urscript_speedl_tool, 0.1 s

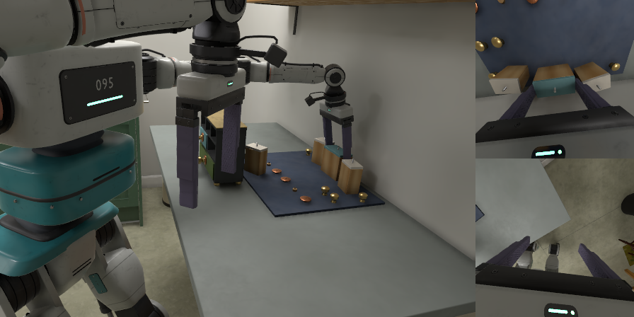R -28 237 517, 0 100 0, -38 0 -92, 128. L 364 399 1164, 22 97 7, -31 0 95, 99. Base. Camera 497, 2 36 93, 100 -6 0

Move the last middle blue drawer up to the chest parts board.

speedl(in_tool([0.000, 0.000, 0.000, 0.00, 0.00, 0.00]), a=5) # right
rq_move(0) # right
speedl(in_tool([0.028, 0.004, -0.069, 0.00, 0.00, 0.00]), a=5) # left
rq_move(80) # left
set_base([0.000, 0.000, 0.00])
